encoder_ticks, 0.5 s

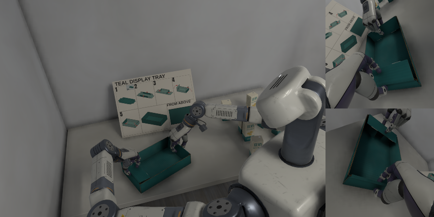R joints 61 27 -64 71 84 -59 -38, 631 -72 32, 4 2 -100, 34 94 3, 4, tips 15 37 123, 16 66 124, 7 45 62, -10 41 62, -21 40 56. L joints 69 38 -71 68 103 -63 -54, 638 176 68, 3 -3 -100, -27 96 -4, 21, tips 14 -22 124, 15 -71 124, 6 -44 66, -10 -42 59, -22 -40 54. Torso joints 640. Base. Camera -223 536 987, 70 -45 -56, -60 -80 -11
2743,2354,1317,2858,3003,1373,1614,4,15,37,123,16,66,124,7,45,62,-10,41,62,-21,40,56,2830,2477,1244,2821,3217,1330,1430,21,14,-22,124,15,-71,124,6,-44,66,-10,-42,59,-22,-40,54,640,0,0,2048

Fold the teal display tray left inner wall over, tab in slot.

2726,2336,1311,2807,3011,1374,1581,0,17,51,119,17,55,121,7,45,65,-10,41,59,-21,41,54,2824,2455,1231,2782,3208,1322,1418,6,16,-30,123,16,-67,125,6,-44,67,-10,-41,60,-21,-40,54,638,0,0,2048
